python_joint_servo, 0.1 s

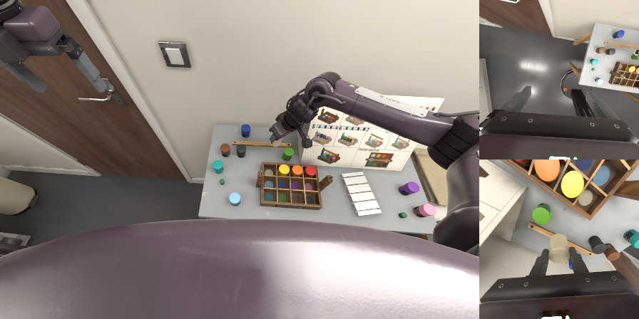R joints 68 42 -84 91 -64 -21 99, 538 -147 129, 24 14 -96, -54 84 -1, 40. L joints -9 139 22 109 -77 47 129, 420 333 473, 0 0 -100, 0 -100 0, 110. Torso joints 888. Base. Head 0 62. Camera 120 0 730, 47 0 -88, 0 -100 0
right.servo_j([1.182, 0.727, -1.472, 1.592, -1.119, -0.359, 1.736])
right.gripper.move(0.040)
left.servo_j([-0.166, 2.420, 0.389, 1.901, -1.345, 0.820, 2.248])
left.gripper.move(0.110)
torso.move(0.888)
base.move(0.000, 0.000, 0.000)
head.move(0.000, 1.082)

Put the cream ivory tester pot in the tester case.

right.servo_j([1.179, 0.802, -1.476, 1.799, -1.162, -0.378, 1.777])
right.gripper.move(0.001)
left.servo_j([-0.168, 2.420, 0.389, 1.901, -1.343, 0.819, 2.249])
head.move(0.002, 1.081)
